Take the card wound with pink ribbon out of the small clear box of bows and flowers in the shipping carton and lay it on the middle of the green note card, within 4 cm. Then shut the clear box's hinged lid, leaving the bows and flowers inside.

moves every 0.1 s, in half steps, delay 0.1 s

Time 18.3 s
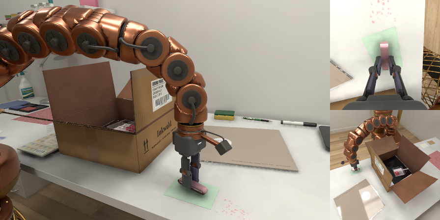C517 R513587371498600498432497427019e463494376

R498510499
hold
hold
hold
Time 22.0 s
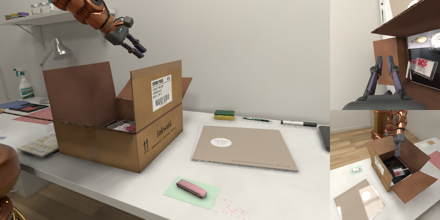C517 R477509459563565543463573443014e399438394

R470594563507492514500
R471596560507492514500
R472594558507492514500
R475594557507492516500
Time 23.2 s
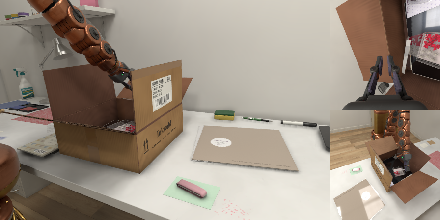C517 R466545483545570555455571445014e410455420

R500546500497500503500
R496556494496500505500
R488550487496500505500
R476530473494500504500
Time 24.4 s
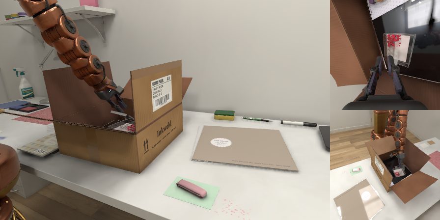C517 R451564466536583543448556436014e407459419

R482548480493500508500
R488542487493500506500
R492534493494500504500
R495524496496498505500
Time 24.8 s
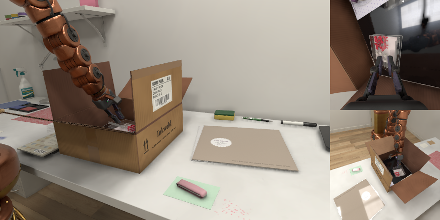C517 R448573462532586539446551433014e409463422

R497520497497500503500
R499516497497500503500
R498516499
hold
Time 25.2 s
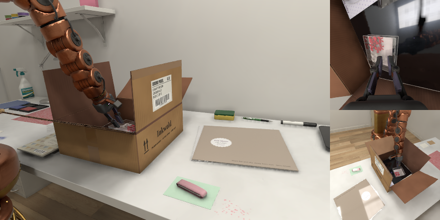C517 R448577462530588537445548432014e411466424

R500504500
hold
hold
R502490501
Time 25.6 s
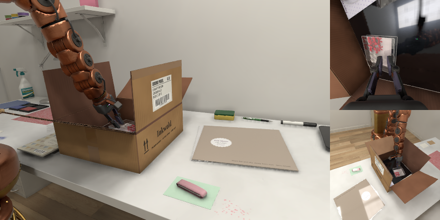C517 R448578462530588537445547432013e412466424

R502472501500500500540
R501448503503500497540
R501432503506500496540
R502416505513500490540
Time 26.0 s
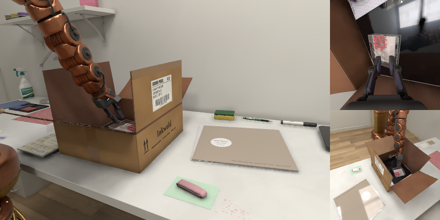C517 R448570462531587538445549432025e411462420

R506404511520500482540
R507402514524500479540
R510406513525500480540
R510420513523500481540
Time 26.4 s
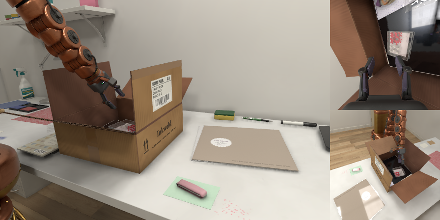C517 R449551464541577550452564441060e400453411

R507438509519500484532
R503466508
hold
hold
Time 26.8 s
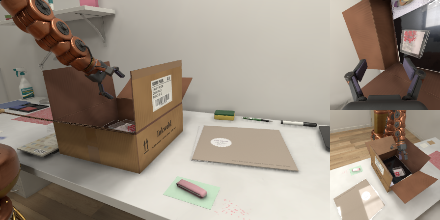C517 R450540465547567558458574448095e392449408

R500500500
hold
hold
hold
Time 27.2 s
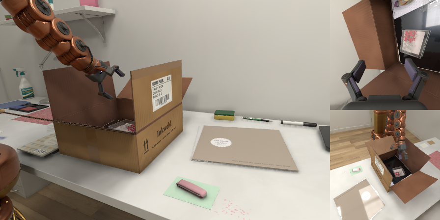C517 R450540466547567558458574448096e392449408

hold
hold
hold
hold
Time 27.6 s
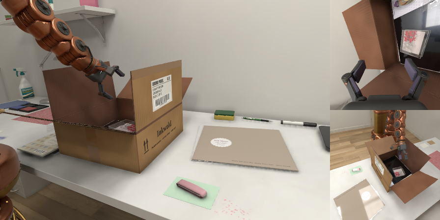C517 R450540466547567558458574448096e392449408

done
